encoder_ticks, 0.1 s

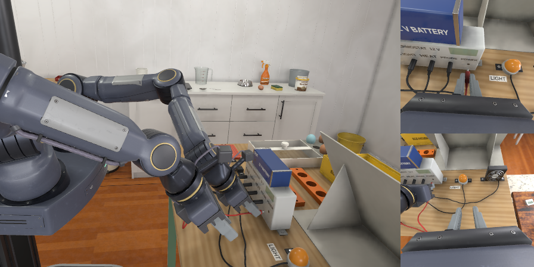R joints 66 34 58 111 107 -22 20, 518 -322 154, 61 14 -78, 22 -97 0, 26. L joints -17 87 41 62 65 -68 97, 626 -129 54, 68 10 -72, 14 -99 0, 11. Torso joints 523. Base. Camera 429 -759 524, 5 93 -37, 100 -3 6
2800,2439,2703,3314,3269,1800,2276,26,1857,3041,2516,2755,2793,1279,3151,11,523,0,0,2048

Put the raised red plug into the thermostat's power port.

2800,2439,2703,3314,3269,1799,2276,26,1858,3042,2516,2751,2793,1281,3147,0,523,0,0,2048
